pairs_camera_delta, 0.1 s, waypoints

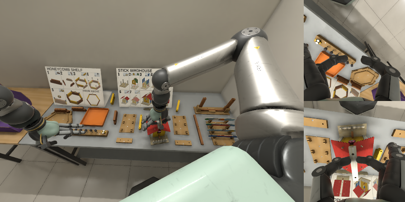R 36 131 618, 0 66 75, -99 11 -10, 10, tips 0 -16 129, 23 83 143, 0 11 130, -23 86 142. L -440 193 522, 0 67 74, -83 41 -37, 28, tips 0 24 129, 23 -103 129, 0 -22 130, -23 -101 131. Base. Camera 681, 0 -67 -74

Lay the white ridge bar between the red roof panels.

R: position x=+2 y=+3 z=+3 rotation rx=+0.0 ry=-0.1 rz=-0.1 grip=-10 thumb thumb_x=+0 thumb_y=+4 thumb_z=-2 index index_x=+0 index_y=+0 index_z=+0 middle middle_x=+0 middle_y=-5 middle_z=-2 ring ring_x=+0 ring_y=+5 ring_z=-3 | L: position x=+0 y=+0 z=+0 rotation rx=-0.1 ry=-0.1 rz=-0.3 grip=+1 thumb thumb_x=+0 thumb_y=+1 thumb_z=+0 index index_x=+0 index_y=+1 index_z=+1 middle middle_x=+0 middle_y=+0 middle_z=+0 ring ring_x=+0 ring_y=-2 ring_z=-2 | base forward=+0 left=+0 turn_left=+0.0
